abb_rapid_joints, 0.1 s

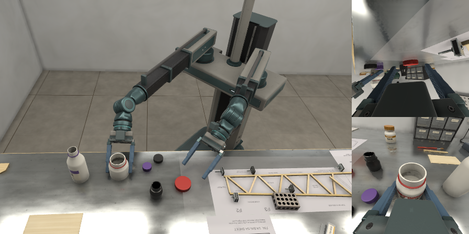R joints -11 157 159 41 -43 -50, 907 99 24, 64 57 -51, 67 -74 0, 67. L joints 15 38 41 25 -32 149, 722 296 33, 88 1 -47, 1 100 3, 79. Torso joints 652. Camera 1209 564 772, -59 -45 -67, -65 75 6
T_ROB_R: MoveAbsJ [-10.6,157.2,159.1,41.2,-42.8,-50.1], vmax, fine, tool0;
T_ROB_R: g_MoveTo 66.8;
T_ROB_L: MoveAbsJ [15.1,37.8,40.5,25.2,-31.6,149.2], vmax, fine, tool0;
T_ROB_L: g_MoveTo 79.4;
Set_torso [652.3];

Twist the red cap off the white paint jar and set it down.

T_ROB_R: g_MoveTo 79.8;
